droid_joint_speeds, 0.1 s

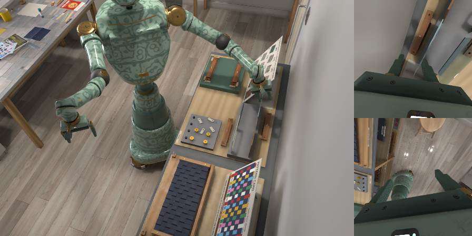R joints 78 -8 48 55 66 148 84, 576 -360 403, 0 1 -100, 0 -100 -1, 110. L joints 29 53 -13 64 64 -89 -10, 463 640 206, 21 31 -93, -39 -84 -37, 47. Torso joints 490. Base. Camera 1456 -67 1510, -61 11 -79, 25 97 -6

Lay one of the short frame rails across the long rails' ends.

[0.00, 0.01, 0.00, -0.01, 0.01, 0.00, 0.01, 0.00, 0.39, -0.15, -0.19, -0.43, -0.19, 0.14, -0.63, 0.57, 0.000, 0.000, 0.000, 0.00]
